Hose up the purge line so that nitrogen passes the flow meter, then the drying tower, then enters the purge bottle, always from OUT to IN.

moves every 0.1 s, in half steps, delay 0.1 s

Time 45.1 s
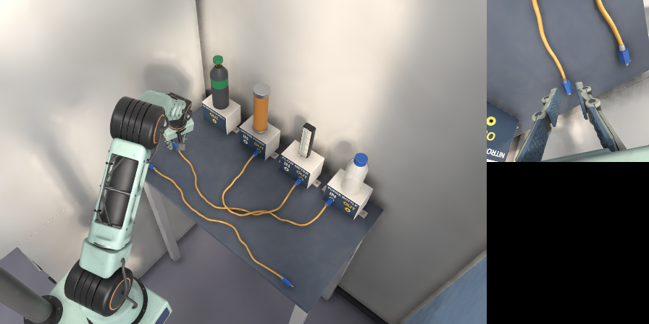C555 R445778469483594528413499451032e450653386

R500514503
R499506501
R500502500
R500502500500500500490
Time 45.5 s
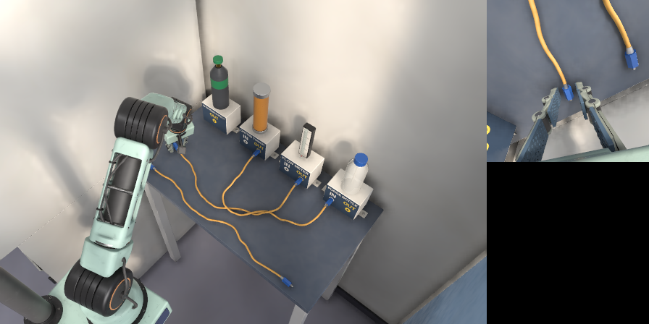C555 R445781470484594529413500451032e451654386

R500502500500500500468
hold
hold
hold
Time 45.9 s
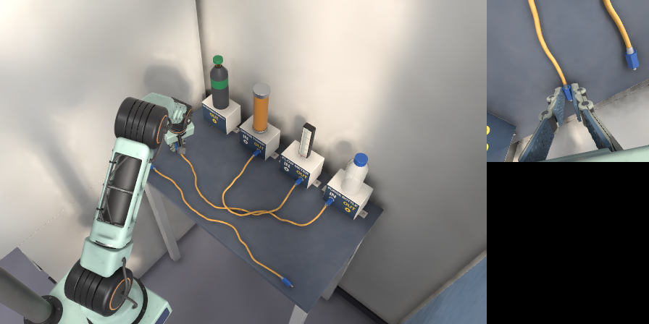C555 R445781470483594529413500451015e451654387

hold
hold
hold
R510484504500506500500
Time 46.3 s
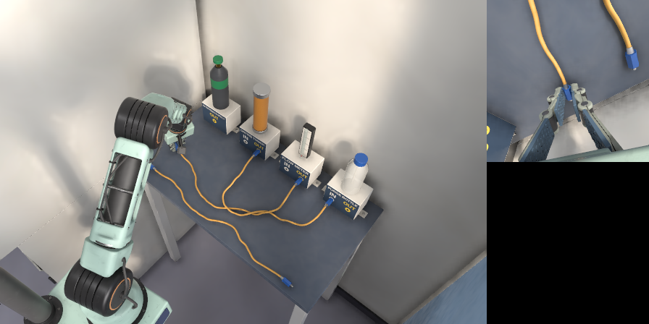C555 R445781470484594529413500451015e451654387

R522468509500516500500
R534460509500526500500
R539462506500534500500
R547470502500536500500
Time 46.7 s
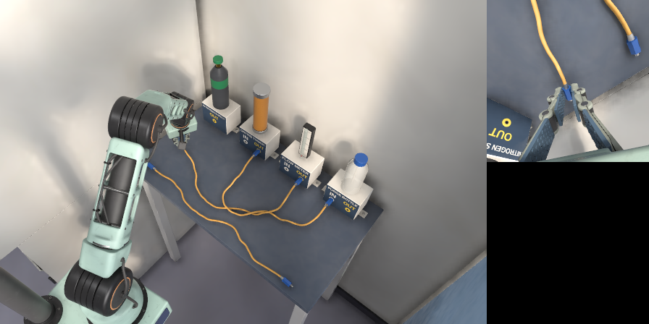C555 R451773471489594531406500467015e448650384

R551478501500536500500
R555486497500538500500
R555488494500538500500
R555492491499538499500
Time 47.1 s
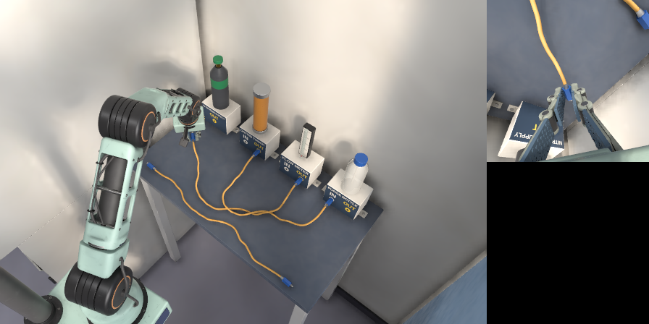C555 R463770471498594533400499495015e445648382

R557498490499538499500e477498505
R555500491501536499500e481502507
R555502488501536499500
R557502487499538499500
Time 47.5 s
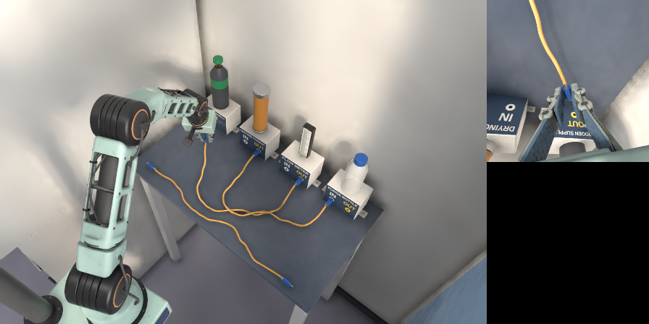C555 R475769468507594533403500523015e442648383

R555504488499536499500
R554508487500536500500
R555508486500538500500
R553510486500536500500
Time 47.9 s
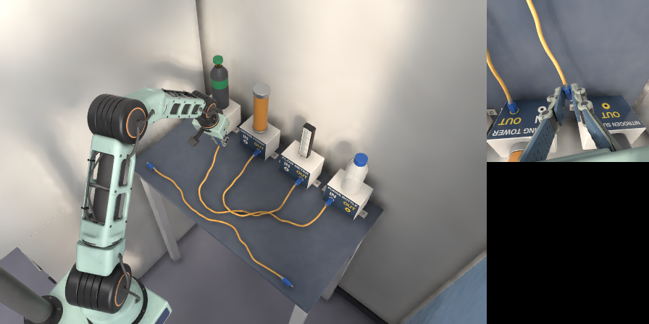C555 R487771465516594529413500549015e440650386

R553512486499534499500
R548512484500526497500
R540512487501516499500
R523508492
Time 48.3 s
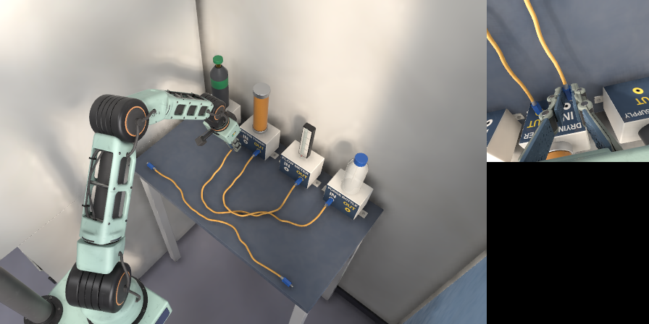C555 R497773462522594525424500565015e440653389

hold
hold
hold
R504500502
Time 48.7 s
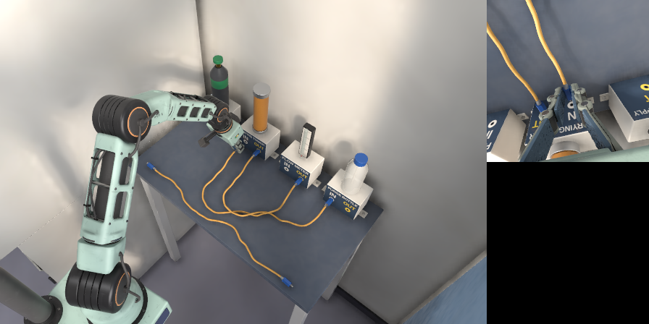C555 R498774462522594525425500566015e440654389

R508502506
R508502509
R507500510500502500500
R507498510
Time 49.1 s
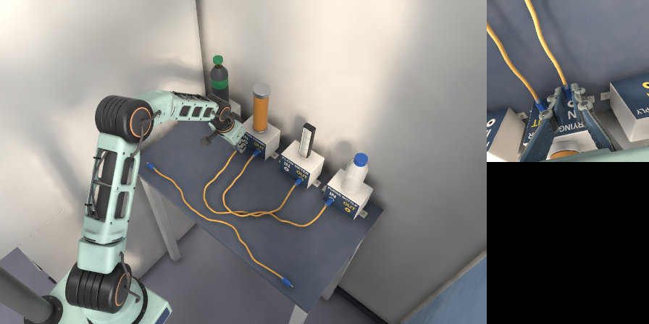C555 R500774464522594525425500566015e441655390

R508500509
R510500510501500499500
R510498513
R512496516503500497500
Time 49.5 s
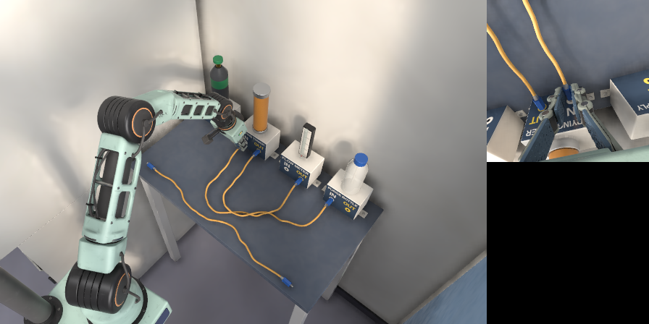C555 R501774465522594524425500566015e442657391

R517494520
R519494523506500497500
R523492527507500496500
R528492532
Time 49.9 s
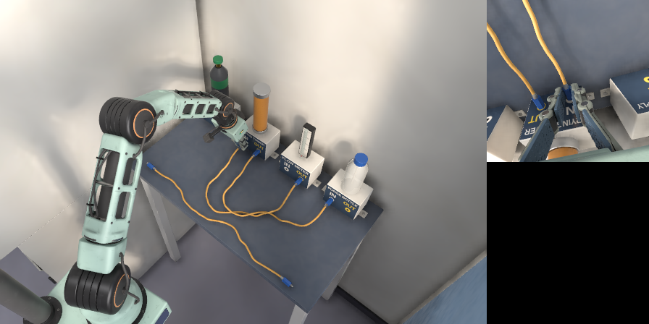C555 R502774466521595524425500566015e443658392

R530490535509500492500
R530490535
hold
R517494517509500495500
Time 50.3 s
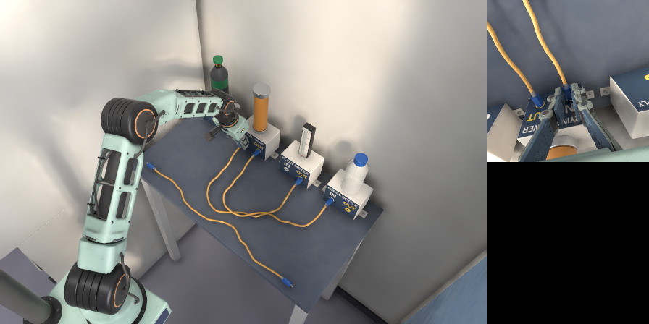C555 R502774467521595523425501566015e443659393

R506498506507500496500
R500500500506500497500
R497500497
R496500496500500500500
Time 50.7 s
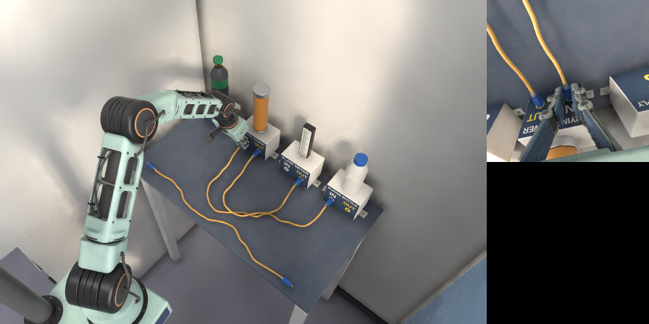C555 R502774466522594526425500566015e443657392

R497500497500500500500
hold
hold
R496500496499500501517
hold
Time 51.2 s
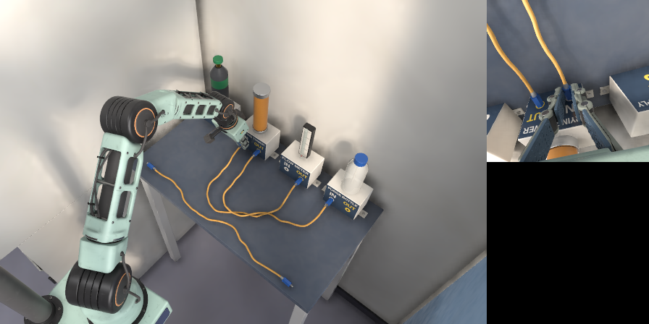C555 R502774466523594526425500566015e443657392

hold
R500498500
hold
hold
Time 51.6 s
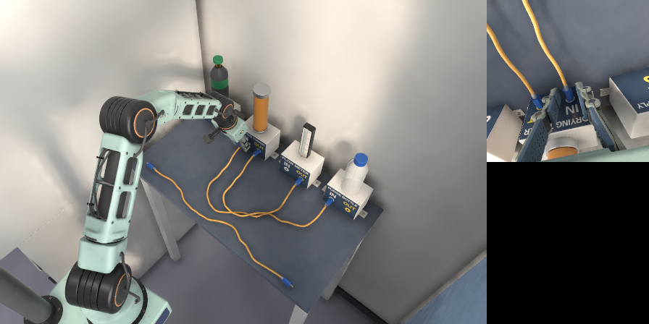C555 R502774466522594525425500566032e443657391

R493478490500504500500
R486456477500508500500
R484442454500518500500
R490444435499530501500
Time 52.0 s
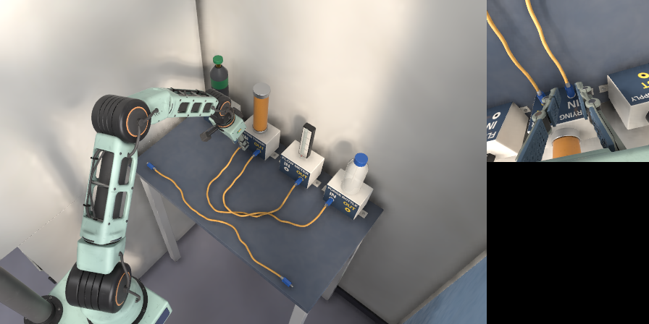C555 R500766461524594524430500571032e438650387

R502462421499536501500
R515482411497536500500
R523496406497536500500
R525500404499536501500
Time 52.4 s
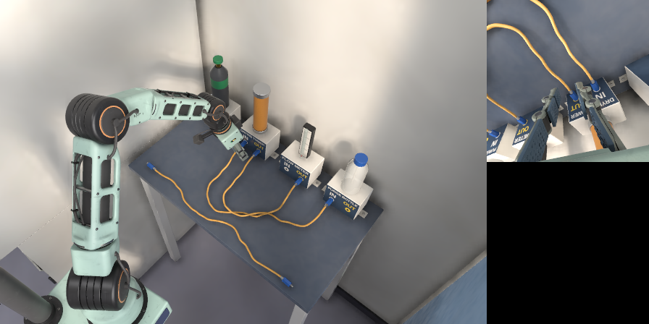C555 R502760442529594516452500587032e431643380

R523502406499536501500e485486484
R525500407499536501500e485488487
R526500406499538501500
R526500406499536501500
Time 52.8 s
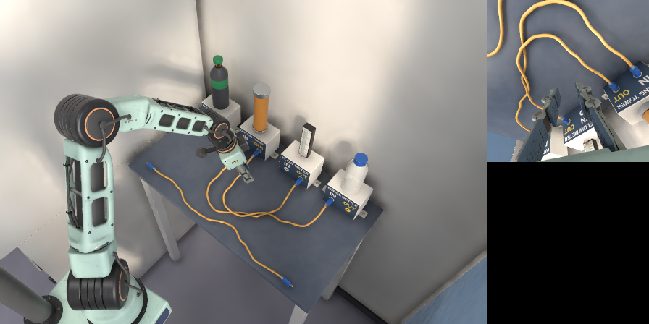C555 R507760421531595508477499597032e429639375

R526502406497536500500
R525500407497536500500
R525500407499536501500
R526500406499536501500
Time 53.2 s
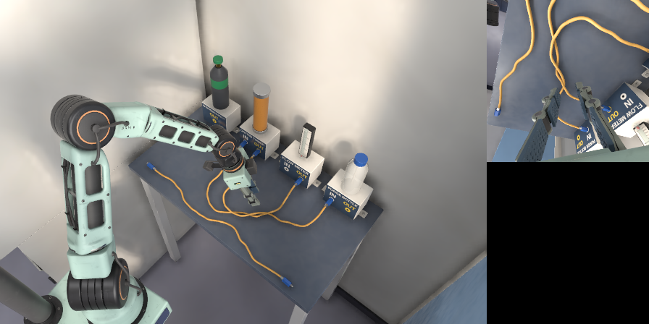C555 R512760401531595499504499600032e429637372

R527500404499538501500
R526500406499538501500
R527500407499536501500
R526502406499536501500
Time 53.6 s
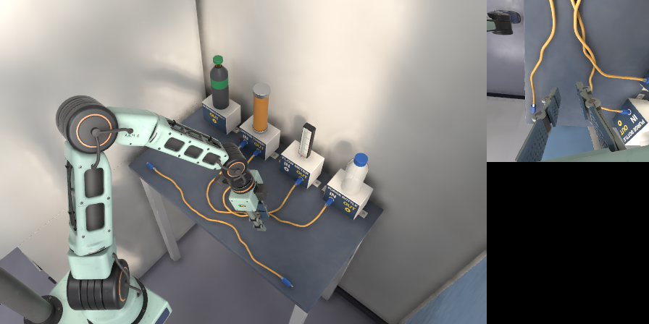C555 R518760380529595491532500595032e433636371

R527502404500536500500
R529504406500536500500
R536512410500536500500
R540522420499534501500
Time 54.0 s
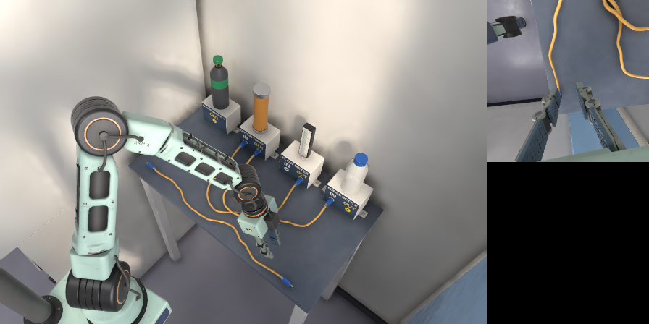C555 R524762360525596484556499583032e440637370

R541528439499528501500
R535528458500520500500
R522518479499510499500
hold
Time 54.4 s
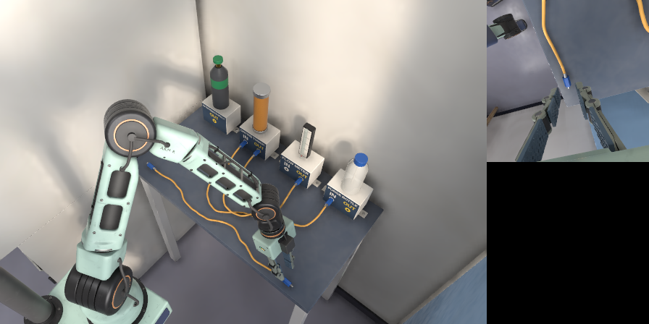C555 R531767350521596480568500573032e450642373

hold
hold
R501522499
R504544496
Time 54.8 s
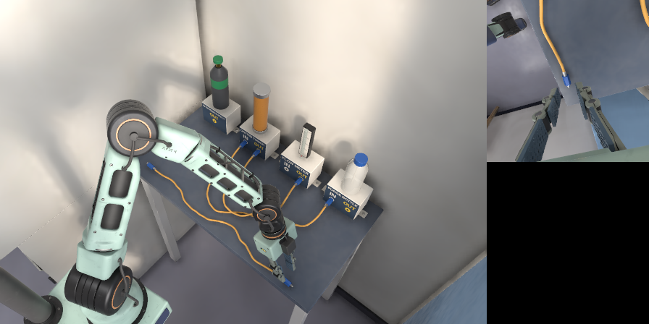C555 R531769350522595480568500573032e451643374

R506548494500502500500
R503542494
R500536497
R501526499
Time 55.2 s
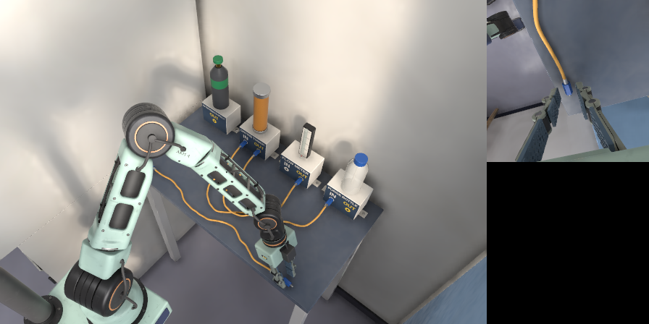C555 R532778348521595479569500572032e458647376

R501516499
hold
hold
hold
R500500500500500500468
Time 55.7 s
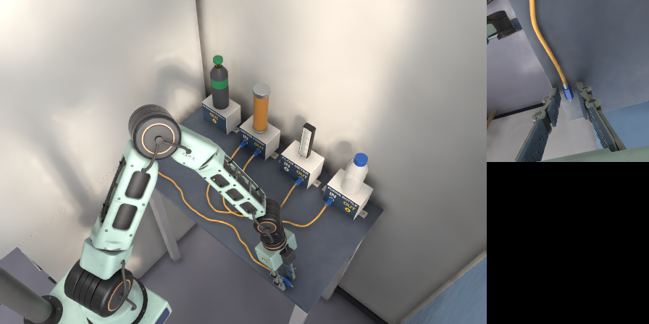C555 R532780348521595479569500572032e459648376

hold
hold
hold
hold
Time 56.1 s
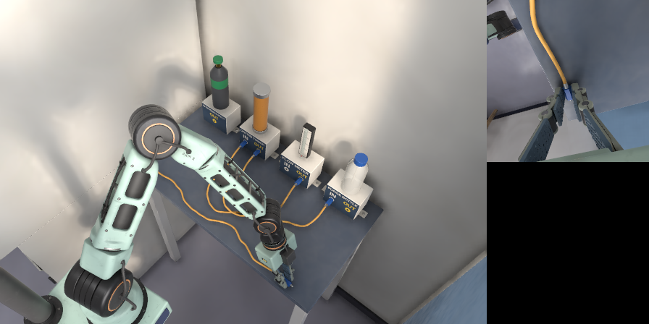C555 R532780348522595479569500572015e459648376

hold
hold
hold
hold
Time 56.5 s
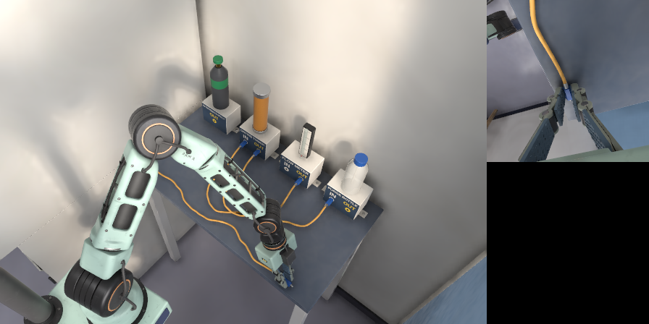C555 R532780348521595479569500572015e459648376

hold
R503482506500494500500
R507464510500486500500
R510452513500476500500
R512448519500468500500
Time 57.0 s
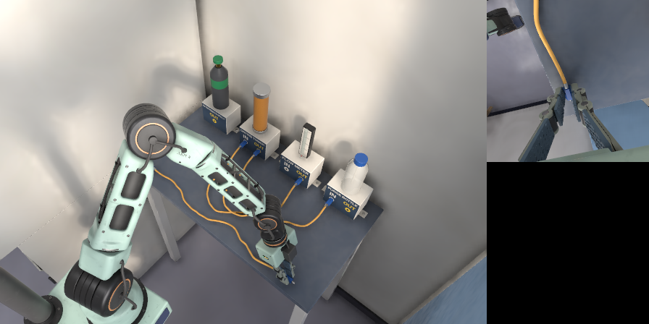C555 R534774350524595482561500579015e456644373

R514450526500464500500
R515454533500464500500
R516460537500464500500
R516464543500464500500
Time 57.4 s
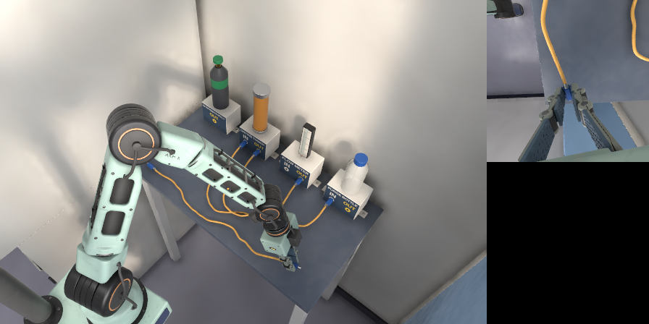C555 R537764357528595489537500593015e452638365

R517470547500464500500
R517476550500464500500
R519480551500464500500
R519484551501464501500
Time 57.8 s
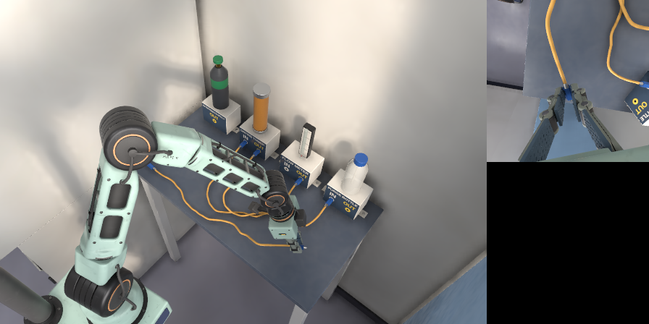C555 R541758368529595496510501599015e452636362

R517484553503464500500
R519484554501464499500
R517484553500464500500
R516486554500464500500
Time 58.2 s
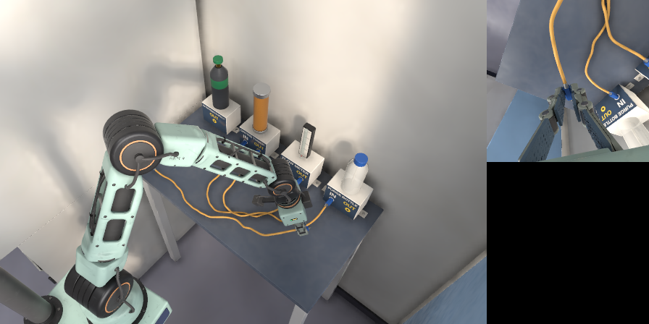C555 R545755379529596504483500599015e455636359

R512488555501464499500
R504492557500464500500
R500496558500464500500
R496500556501464501500e513508505
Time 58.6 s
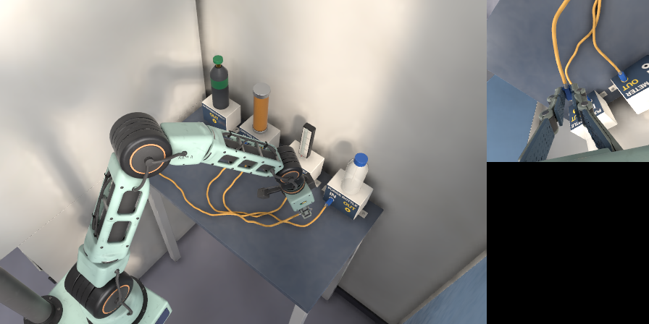C555 R546753392527596512457501590015e459637359

R488504556501464501500
R482508556501464499500
R478512552501464499500
R475514552500466500500
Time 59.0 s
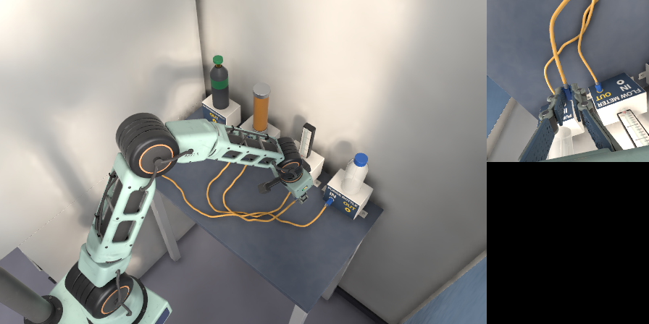C555 R543755404522596519434500575015e461638360

R465520562500474500500
R455526571501484501500
R453534578
R457542580
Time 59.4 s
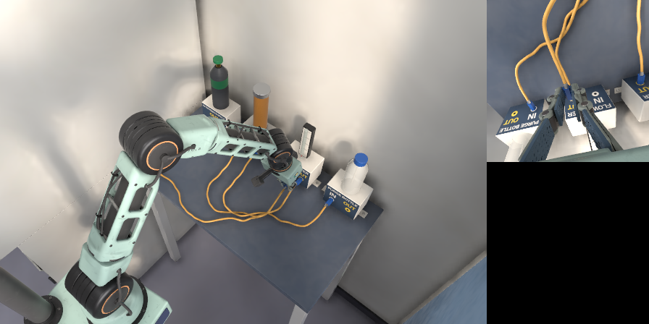C555 R534760418519596522425500566015e461641365

R473550573
R489552558
R503544538501500499500
R509536524
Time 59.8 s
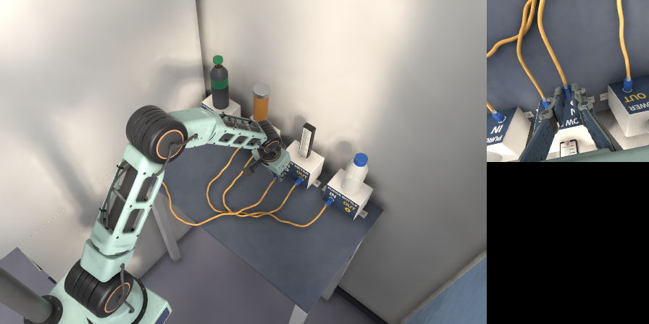C555 R531771431519596522425500566015e462649375

R507518510
hold
hold
hold
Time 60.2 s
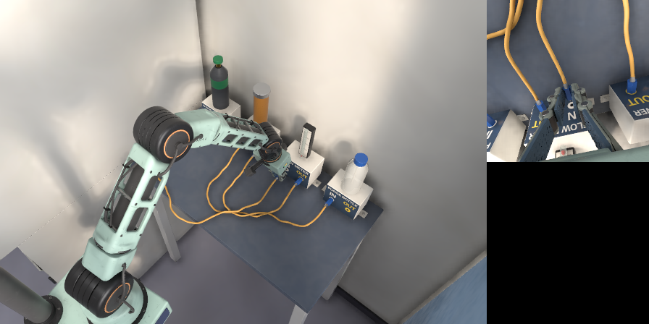C555 R532773433520595522425500566015e463651376

R506502503
R508502506
R508502509500498500500
R508502509501498499500
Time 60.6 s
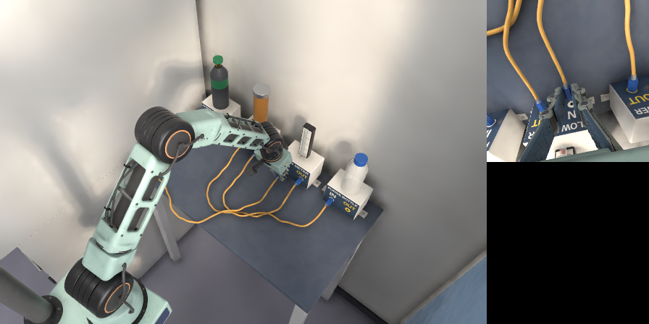C555 R533774434519596522424500565015e464652377

R508500509
R508498509
R510498510
R510498513501500499500
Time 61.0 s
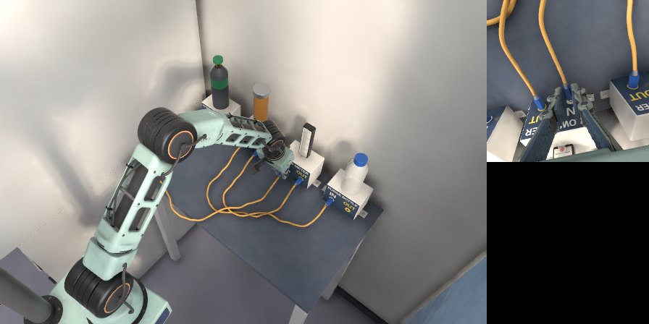C555 R535774435519595523424500565015e465653378

R512496516
R515496519504500496500
R519494523
R522492526
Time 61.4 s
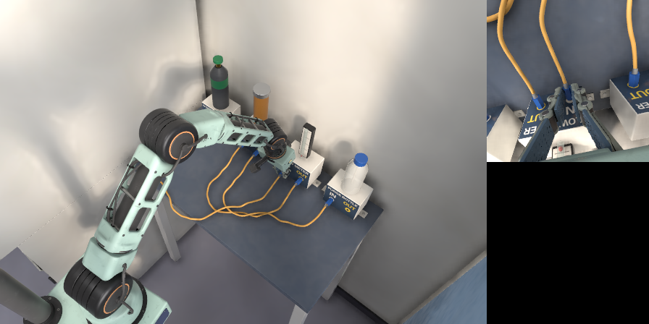C555 R535774436519596522424500565015e466655379

R526492530507500493500
R529490533
R528490532
R525490529
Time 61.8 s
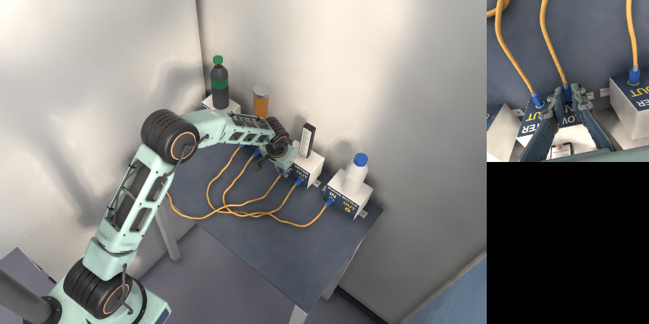C555 R536774437518596521424500565015e467656380

R517494517507500493500
R507498507506500494500
R500500500
R497500497503500497500
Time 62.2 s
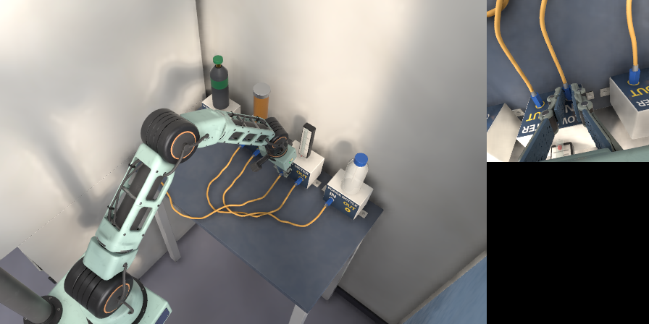C555 R536774437520595523424500565015e466654379

R497500497
hold
hold
R497500497499500501517
hold
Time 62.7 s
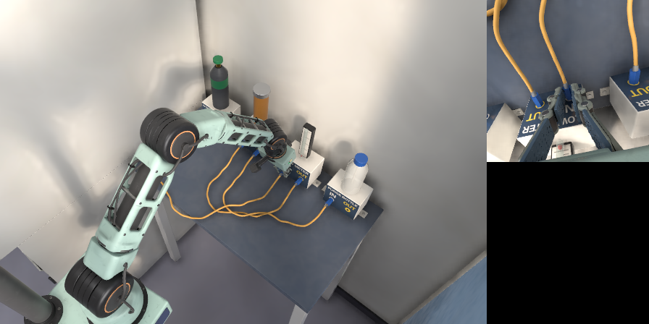C555 R536774437520595523424500565016e466654378

hold
hold
R500500500
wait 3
R490476490500496500500
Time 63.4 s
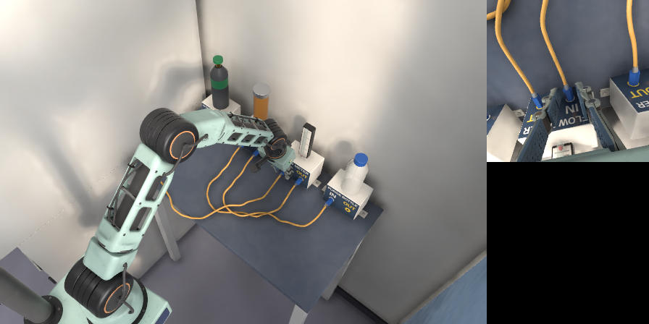C555 R536774436520595523424500565032e466654378

R476452481500492500500
R452440476501484499500
R427446482500474500500
R408464491499470501500
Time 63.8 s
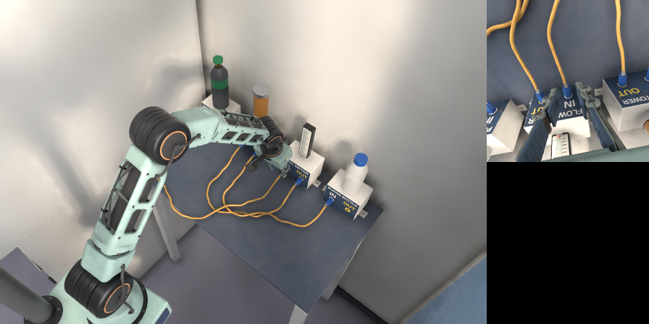C555 R528764433518595525419500558032e459643369

R397486502499468501500
R392498509500468500500
R388500510500468500500
R387500509499468501500
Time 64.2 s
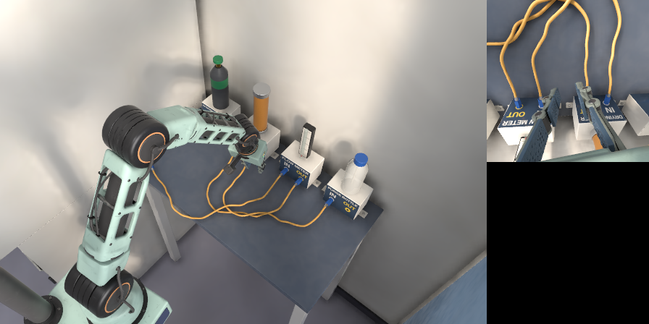C555 R506761433512595529407500537032e451636363

R389500509499470501500
R391500510499470501500
R391500510499468501500
R391502510501468501500
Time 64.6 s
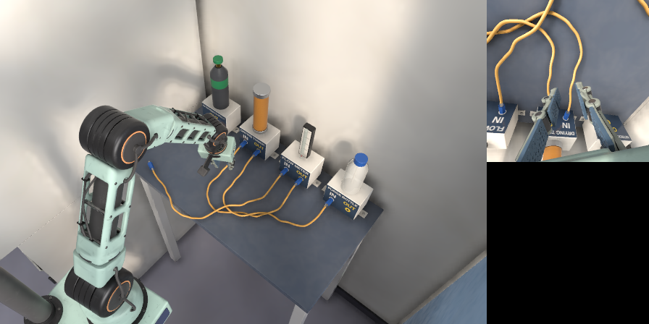C555 R482760435505595530401501515032e445632360

R391500510501468501500e470490492
R392498512499468501500
R391500510499468501500
R392502509501470501500
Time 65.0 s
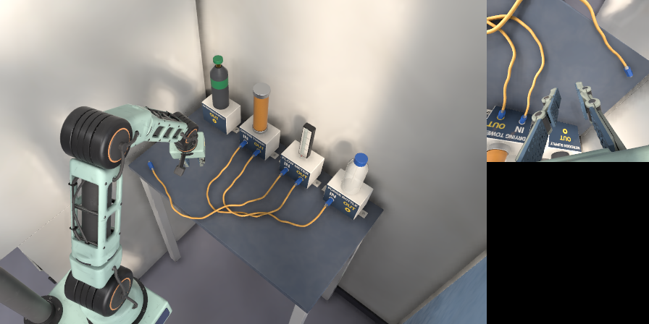C555 R458760438498595530400501490032e438631359

R389502512501470501500
R395510520499468501500
R403522526499470501500
R426530530501476501500
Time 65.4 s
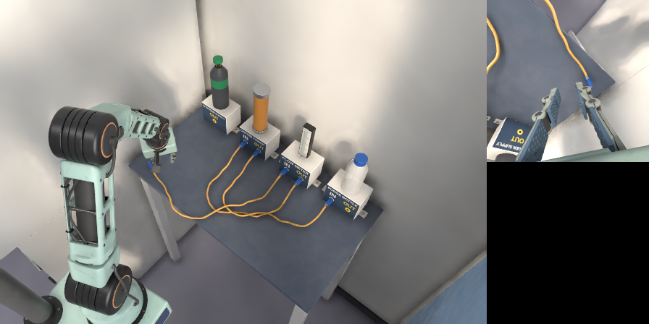C555 R435762442490595529405500467032e434632363

R450530529501482501500
R476518518
hold
hold
